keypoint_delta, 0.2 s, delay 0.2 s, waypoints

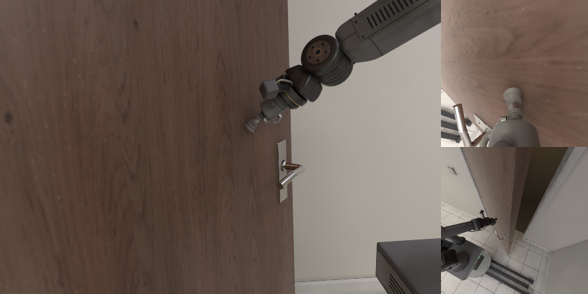R 40 163 735, -75 62 24, -56 -78 27, 40. Camera 1306, -2 26 97, 100 7 0

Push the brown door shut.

R444501534
